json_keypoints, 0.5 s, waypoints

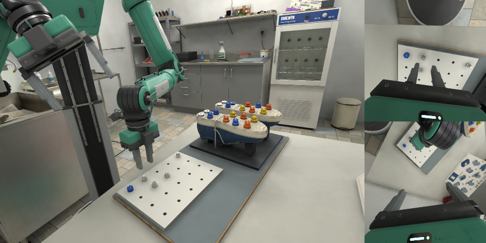R 517 12 365, 31 36 -88, 15 90 42, 110. L 424 132 94, -1 0 -100, -36 93 1, 32. Base. Camera 952 9 439, -82 42 -38, 48 88 -7
{"right": {"points": [480.1, -30.8, 471.1, 507.6, -46.0, 338.3, 526.5, 70.6, 392.5]}, "left": {"points": [424.9, 131.8, 213.9, 414.8, 156.7, 94.1, 433.8, 107.8, 93.8]}, "base": [0.0, 0.0, 0.000]}

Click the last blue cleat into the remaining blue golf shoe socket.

{"right": {"points": [480.3, -31.5, 470.9, 507.8, -46.6, 338.1, 526.6, 70.0, 392.3]}, "left": {"points": [442.1, 69.2, 184.6, 432.4, 93.7, 64.7, 451.4, 44.9, 64.6]}}
